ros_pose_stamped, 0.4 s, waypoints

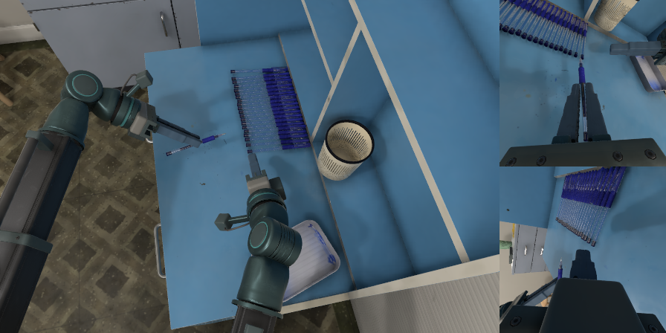R 772 143 67, 63 56 -53, -23 -52 -82, 0. L 743 280 60, 37 -74 -56, -55 -66 51, 8. Camera 495 -3 736, 36 20 -91, 56 -83 4
right_pose: {position: {x: 0.7723, y: 0.1435, z: 0.0672}, orientation: {x: -0.835, y: 0.263, z: -0.250, w: 0.415}}
right_gripper: {position: 0.0000}
left_pose: {position: {x: 0.7426, y: 0.2798, z: 0.0597}, orientation: {x: 0.863, y: -0.192, z: 0.297, w: 0.361}}
left_gripper: {position: 0.0078}

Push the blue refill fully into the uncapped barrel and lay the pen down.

right_pose: {position: {x: 0.7722, y: 0.1435, z: 0.0674}, orientation: {x: -0.838, y: 0.263, z: -0.246, w: 0.410}}
right_gripper: {position: 0.0002}
left_pose: {position: {x: 0.7633, y: 0.3054, z: 0.0218}, orientation: {x: 0.887, y: -0.274, z: 0.295, w: 0.227}}
left_gripper: {position: 0.0000}
